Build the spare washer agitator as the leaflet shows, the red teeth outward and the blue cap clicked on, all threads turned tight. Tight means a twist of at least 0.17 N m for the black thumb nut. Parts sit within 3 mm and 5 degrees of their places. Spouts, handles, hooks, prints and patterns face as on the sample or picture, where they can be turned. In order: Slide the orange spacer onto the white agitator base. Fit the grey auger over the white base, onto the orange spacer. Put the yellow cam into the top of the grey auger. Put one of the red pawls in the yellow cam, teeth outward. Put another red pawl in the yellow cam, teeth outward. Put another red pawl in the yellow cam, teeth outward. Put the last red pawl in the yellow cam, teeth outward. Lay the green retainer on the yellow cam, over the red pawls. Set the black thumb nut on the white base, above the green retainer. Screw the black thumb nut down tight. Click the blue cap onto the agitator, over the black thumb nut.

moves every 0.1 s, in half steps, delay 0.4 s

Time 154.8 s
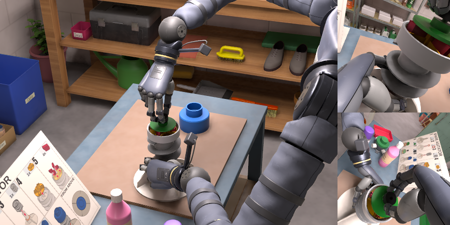C533 R491702558501600499448500414020t515527624i524562625m506562625r490543556l478542551e555637636 L491742557513553584599500485059t516489624i524415625m507415625r490458556l478458551e527705435

R501502502500580500500
R500500500500592500500
R498500501500602500500e450510447
R500502500501604502500
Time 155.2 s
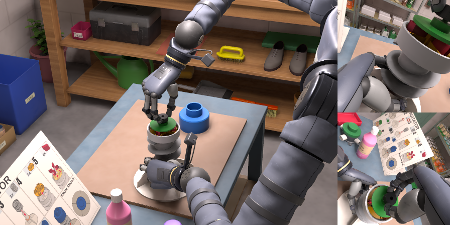C533 R491702558500600499415500447020t515527624i524562625m506562625r490543556l478542551e555634636 L491742557513553584599500485059t516489624i524415625m507415625r490458556l478458551e527705435

R500500500501594502500e447504429
R500500500500574500500
R500500500501544497500
R500500500501518497500t503509499
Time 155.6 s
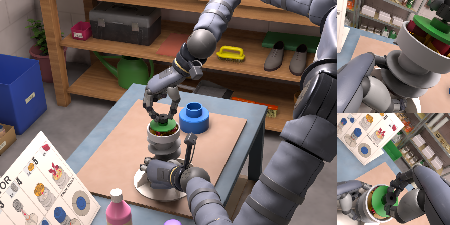C533 R491702558499600499402499519020t515527624i524562625m506562625r490543556l478542551e545638626 L491742557513553584599500485059t516489624i524415625m507415625r490458556l478458551e527704436

hold
hold
R500500500500498500500t502507499i499496499m500497499
R500502500500492500500t500503500i500499500m500499500
